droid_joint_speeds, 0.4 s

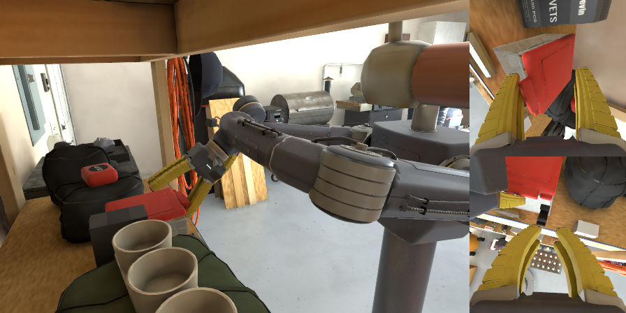R joints 91 33 -66 113 -148 103 19, 654 -74 128, 64 30 -71, 42 -91 0, 26. L joints 106 19 -93 94 -159 107 147, 750 61 127, 76 16 -64, 61 19 77, 93. Camera 681 708 436, -14 -94 -31, -99 16 -3

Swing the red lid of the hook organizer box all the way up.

[0.00, 0.02, 0.01, 0.04, 0.00, 0.00, 0.02, 0.21, 0.24, -0.01, -0.13, -0.02, 0.05, -0.15, 0.06, 0.16]
